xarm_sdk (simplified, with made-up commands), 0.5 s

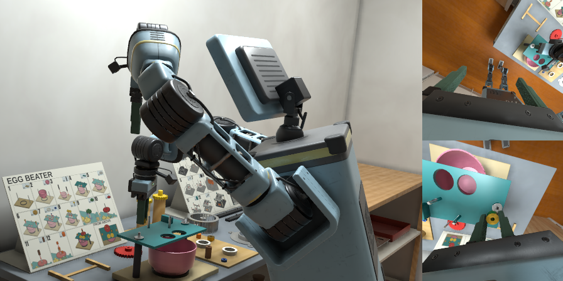R 494 -103 1018, 0 0 -100, -10 99 0, 26. L 406 161 1332, 0 0 -100, 0 -100 0, 110. Base. Camera -104 1510 1544, 24 -96 -16, -96 -26 9
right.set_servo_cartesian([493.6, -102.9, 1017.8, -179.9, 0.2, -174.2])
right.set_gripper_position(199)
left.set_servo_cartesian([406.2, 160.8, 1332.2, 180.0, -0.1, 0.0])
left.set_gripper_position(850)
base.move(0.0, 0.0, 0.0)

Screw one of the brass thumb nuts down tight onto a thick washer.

right.set_servo_cartesian([494.0, -91.6, 1002.9, -179.9, 0.1, -170.1])
right.set_gripper_position(0)
left.set_servo_cartesian([406.3, 160.8, 1331.9, 180.0, -0.1, 0.0])
base.move(0.0, 0.2, 0.0)
